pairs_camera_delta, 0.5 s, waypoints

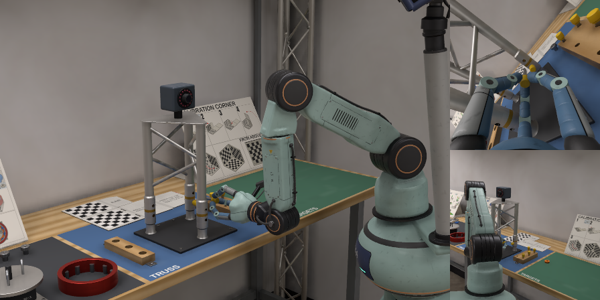R -24 150 1834, -71 -14 69, 13 94 32, 12, tips 0 -14 146, 12 7 146, -13 7 146. Base. Camera 698, -1 -97 -25

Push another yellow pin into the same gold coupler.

position x=-25 y=-6 z=+24 rotation rx=+2.5 ry=+0.3 rz=+0.2 grip=-12 thumb thumb_x=+0 thumb_y=+12 thumb_z=-6 index index_x=-15 index_y=-8 index_z=-9 middle middle_x=+15 middle_y=-9 middle_z=-9
